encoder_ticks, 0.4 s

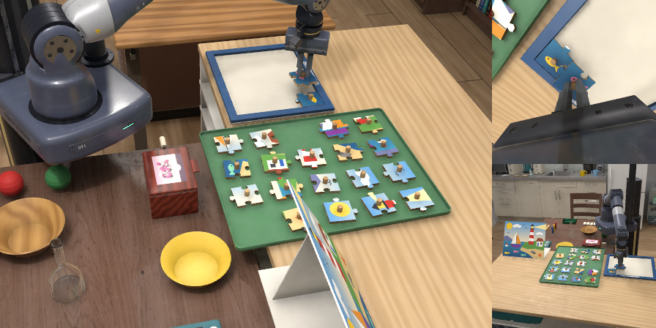R joints -75 73 41 0 66 -53, 229 614 68, 0 0 -100, -79 -61 0, 11. Torso joints 584. Base. Camera 1191 -486 1011, -55 51 -66, 66 75 3
1200,2876,2514,2048,2800,1445,11,584,0,0,2048

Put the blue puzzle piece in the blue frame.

1192,2899,2488,2050,2802,1507,0,584,0,0,2048
